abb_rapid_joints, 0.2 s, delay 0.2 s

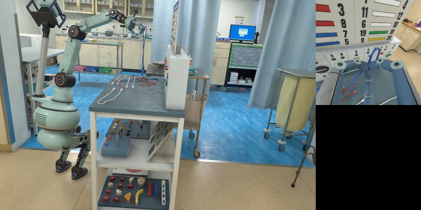R joints 85 2 66 1 44 125, 144 -589 1270, -1 -92 -39, -93 15 -33, 2, tips 0 -8 133, 9 5 133, -7 5 133. Torso joints 11. Base. Camera -1361 -1421 1336, 86 39 -33, 43 -90 7
MoveAbsJ [85.3,2.3,65.7,0.6,44.3,125.4], vmax, fine, tool0;
g_MoveTo 1.7;
Set_thumb [0.0,-8.3,132.6];
Set_index [8.6,4.9,133.3];
Set_middle [-6.7,5.1,133.0];
Set_torso [10.5];
Set_base [0.0,0.0,0.0];

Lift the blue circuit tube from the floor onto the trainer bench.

MoveAbsJ [85.5,2.5,65.9,0.1,43.8,126.1], vmax, fine, tool0;
g_MoveTo 0.0;
Set_thumb [0.0,-0.4,127.0];
Set_index [-3.8,-1.7,124.2];
Set_middle [3.7,-1.7,124.1];
Set_base [-0.1,0.0,0.0];
